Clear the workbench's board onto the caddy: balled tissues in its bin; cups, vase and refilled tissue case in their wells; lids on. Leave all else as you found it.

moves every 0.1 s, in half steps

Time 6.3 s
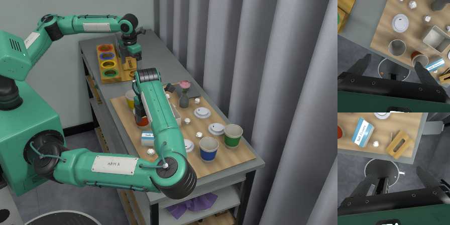C538 R483706488500600500567500426110e503666398 L455707596500600500567500426110e365666615

R498498500 L498498500
R498492500 L498494500
R496480500e502482504 L496480500e502484500
R496462500e502464502 L496462500e502466500
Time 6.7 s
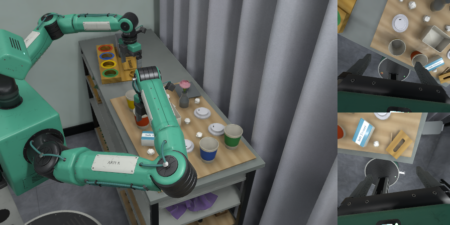C538 R483703488500600500567500426110e503665398 L455705596500600499567500426110e365665615

R496450500e502452504 L496448500e504454498
R496444498e500452504 L496444500e504454498
R498448500e500454504 L498450500e504456498
R498456500e502460504 L498456500e504460498
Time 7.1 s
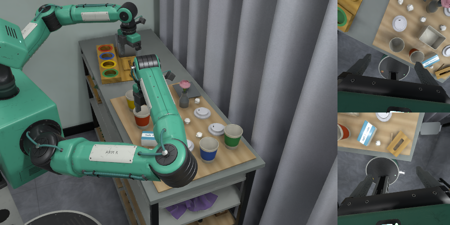C538 R483693488500600500567500426110e503655399 L455695596500600500567500426110e365655615

R498460500e502462504 L498460500e504464500
R498466500e502462502 L498468498e502466502
Re502474502 L496484498e502478502
hold
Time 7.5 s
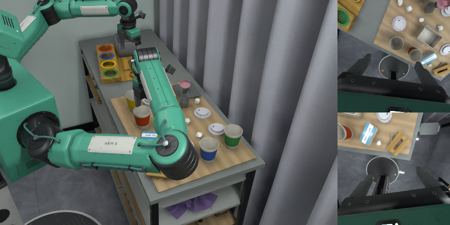C538 R483687488500600500567500426110e503647398 L455689596500600500567500426110e365647615

hold
hold
hold
R496496498
B502501494
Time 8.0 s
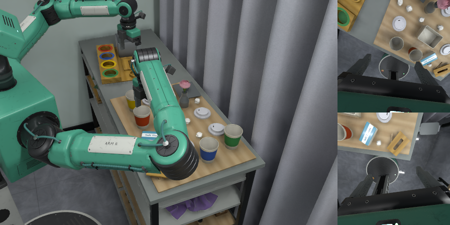C538 R483687488500600500567500426110e503648398 L455689596500600500567500426110e365647615

B505503484
B508506471
B512508459
B515510448
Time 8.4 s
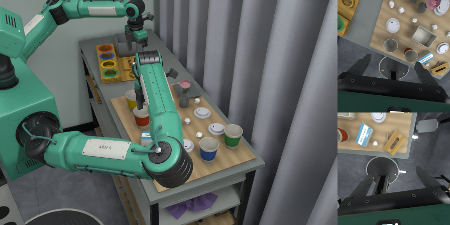C538 R485687482500600500561500421110e499648391 L466689592500600500561500421110e378648618

B518512438
B520513431
B522514425
B522514423
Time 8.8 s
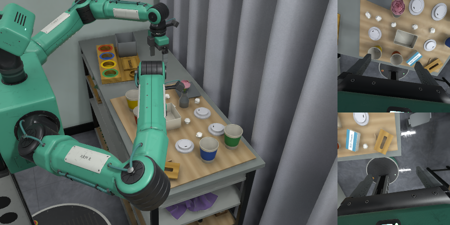C538 R489687467500600500545500411110e484648374 L491689578499600500544500410110e410648621

B523515421
B523514423
B522514426
B519513432
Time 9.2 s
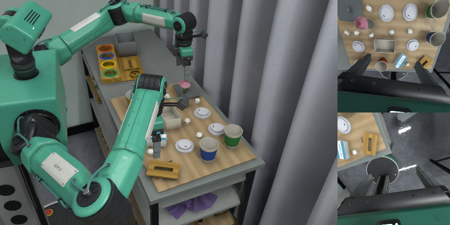C538 R489687448500600500523500403110e463648359 L516689556499600500523500403110e446647616

B517511439
B515509449
B512508459
B508506471
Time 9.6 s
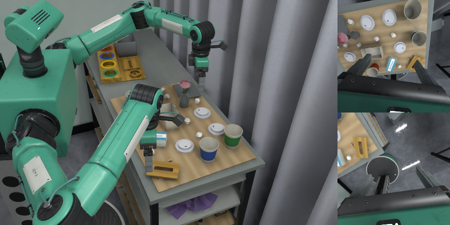C538 R486687435500600500508500400110e447648352 L530689538499600500507500400110e470647608

B504503485
hold
hold
hold
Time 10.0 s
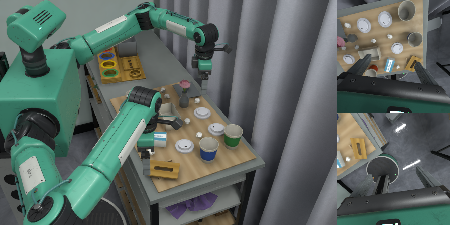C538 R485687433500600500505500400110e444648351 L532689535499600500505500400110e474647606

hold
hold
R488510486500504500500 L500522504
R476522466500510500500 L500548508
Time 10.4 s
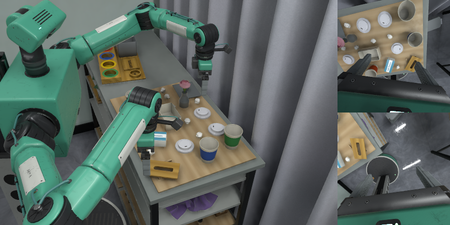C538 R485688432500600500504500400110e443648350 L532690535499600500505500400110e474648607

R465538444500514500500 L502578512
R457548427500518500500 L504598514e504550516
R451554419500522500500 L506610514e506550510
R453552423500522500500 L506612516e504550510
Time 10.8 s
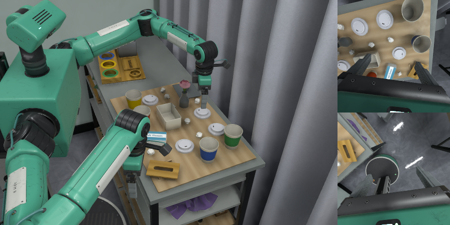C538 R478697420500600500493500400110e427661340 L533707537499600500505500400110e475658610

R461542437500516500500 L506612518
R473528458498512502500 L504614518500500498460
R484514480 L506614518500500498460
L506608516500500500460e506552496
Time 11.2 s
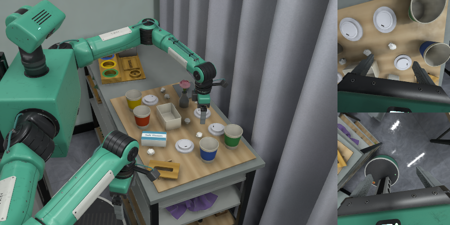C538 R471705407500600500482500402110e414669336 L535735541500600500505500400087e476670612

L504586514500500500469e504538496
L502562510e502528496
L500530504
L498508502
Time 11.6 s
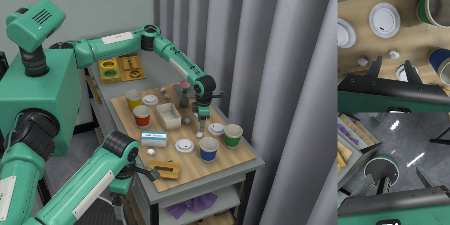C538 R471705407499600500482500402110e414669336 L536749543499600500505500400056e476676611

hold
hold
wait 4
R496496502 L496496502
hold
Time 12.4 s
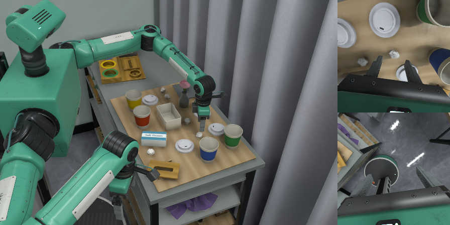C538 R471705407499600500482500402110e414669336 L536749543500600500505500400056e476676611

R496496502
hold
hold
L496518500
L494538498
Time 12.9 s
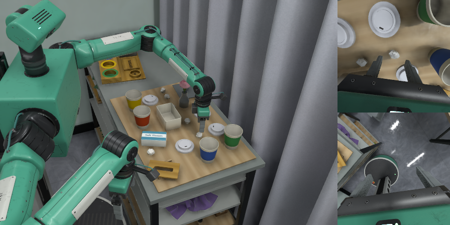C538 R470705407500600500482500402110e414669336 L536751542500600500505500400056e476676611

L492554498498502500500
L494556500498502498500
L496550500
L498534500
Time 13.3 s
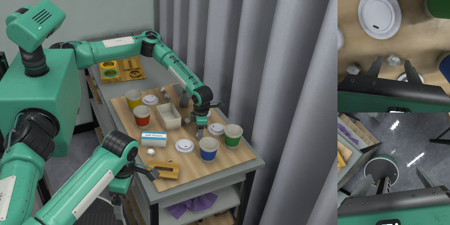C538 R471705407499600500482500402110e414669336 L535762542500600499504499400056e476683611

L498516502
L498504502
hold
L498498502500500500464
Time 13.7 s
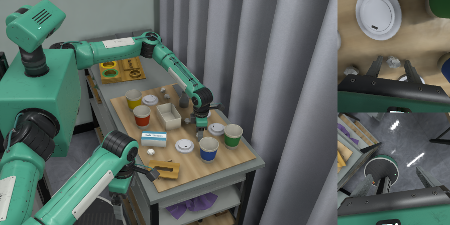C538 R470705407500600500482500402110e414669336 L535764542500600499504499400056e476684610

hold
hold
hold
L498496502
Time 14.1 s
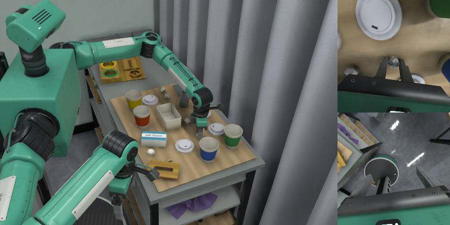C538 R470705407499600500482500402110e414669336 L535764542500600500504500400028e476684610

L498480502e504486496
L494462506
L486446528
L475440552500500500490
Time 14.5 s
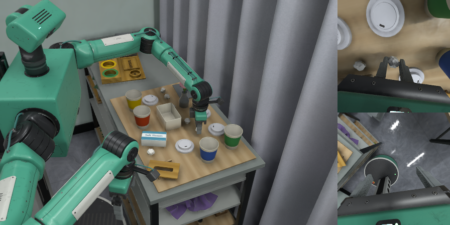C538 R471705407499600500482500402110e413669336 L533755546500600500504500400028e475680613

L465438576
Re504498502 L457440587502500500500e447466571
L453444593e441466569
L453444593
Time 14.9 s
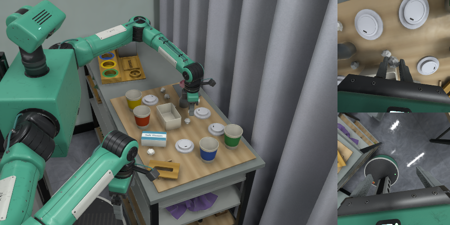C538 R470705407499600500482500402110e413669336 L524743564501600501504500400027e463673628

L455444595
L453444595502500500500
L453448595
L453454597e423486551
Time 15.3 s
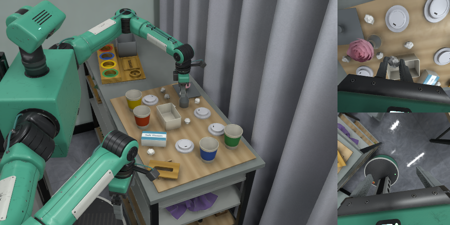C538 R470705407499600500482500402110e414669336 L515732584501600501504501400027e446669642

L451470601502498502500e417488549
L449486603
L449498605504500500500
L449500605
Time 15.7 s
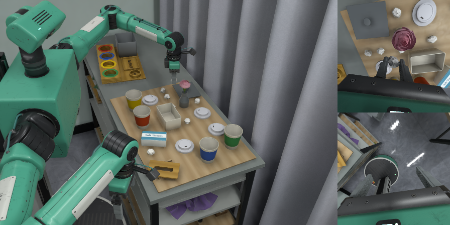C538 R470705408499600500482500402110e414670336 L504730605501600503504503400027e427669652

L449502605
L447502605502500500500
L447502605
L447502605
